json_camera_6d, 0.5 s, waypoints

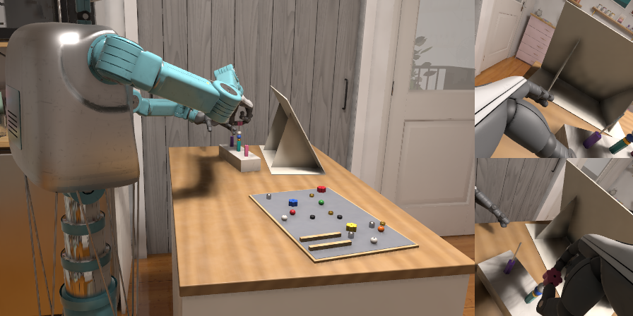R 8 -118 1627, -13 91 39, 77 -16 62, 12, tips 17 28 106, 18 64 108, 7 45 64. L -63 -115 1792, 47 58 -67, -82 2 -57, 96, tips 15 12 123, 21 -106 124, 4 -106 125. Base. Camera 463, 2 -96 -27
{"right": {"position": [0.008, -0.118, 1.627], "rotation": [-0.627, -0.380, 0.681, 0.768, -0.156, 0.621], "gripper": 0.012, "thumb": [0.017, 0.028, 0.106], "index": [0.018, 0.064, 0.108], "middle": [0.007, 0.045, 0.064]}, "left": {"position": [-0.063, -0.115, 1.792], "rotation": [0.319, -0.816, -0.483, -0.822, 0.016, -0.570], "gripper": 0.096, "thumb": [0.015, 0.012, 0.123], "index": [0.021, -0.106, 0.124], "middle": [0.004, -0.106, 0.125]}, "base": [0.000, 0.000, 0.000]}

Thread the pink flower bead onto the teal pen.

{"right": {"position": [0.008, -0.097, 1.633], "rotation": [-0.621, -0.381, 0.685, 0.773, -0.154, 0.615], "gripper": 0.007, "thumb": [0.018, 0.030, 0.105], "index": [0.019, 0.060, 0.106], "middle": [0.007, 0.045, 0.064]}, "left": {"position": [-0.063, -0.114, 1.793], "rotation": [0.317, -0.814, -0.486, -0.821, 0.022, -0.571], "gripper": 0.096, "thumb": [0.015, 0.012, 0.123], "index": [0.021, -0.106, 0.124], "middle": [0.004, -0.106, 0.125]}, "base": [-0.001, 0.000, 0.000]}
